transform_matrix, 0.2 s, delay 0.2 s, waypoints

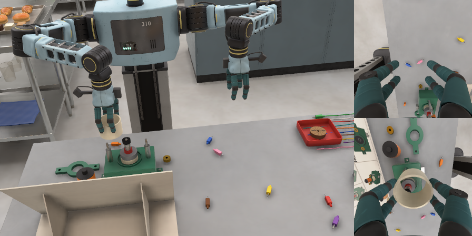R 495 -106 213, -1 -1 -100, -100 9 1, 61, tips 19 -38 131, 19 39 131, -19 39 132, -19 -38 131. L 414 326 236, 0 0 -100, 100 0 0, 54, tips 19 35 131, 19 -35 131, -19 -35 131, -19 34 131. Base. Camera 1477 76 885, -82 3 -57, 8 99 -6
right matrix: -0.092 -0.996 -0.009 0.495 -0.996 0.092 -0.009 -0.106 0.009 0.008 -1.000 0.213; gripper: 0.061; thumb: 0.019 -0.038 0.131; index: 0.019 0.039 0.131; middle: -0.019 0.039 0.132; ring: -0.019 -0.038 0.131
left matrix: 0.000 1.000 -0.001 0.414 1.000 0.000 0.000 0.326 0.000 -0.001 -1.000 0.236; gripper: 0.054; thumb: 0.019 0.035 0.131; index: 0.019 -0.035 0.131; middle: -0.019 -0.035 0.131; ring: -0.019 0.034 0.131
base: 0.000 0.000 0.000

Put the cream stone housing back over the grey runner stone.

right matrix: -0.005 -1.000 0.003 0.520 -1.000 0.005 0.002 -0.058 -0.002 -0.003 -1.000 0.214; gripper: 0.046; thumb: 0.018 -0.023 0.129; index: 0.019 0.014 0.127; middle: -0.019 0.016 0.128; ring: -0.019 -0.014 0.127
left matrix: -0.008 1.000 -0.003 0.414 1.000 0.008 0.007 0.326 0.007 -0.003 -1.000 0.236
base: 0.000 -0.001 0.000
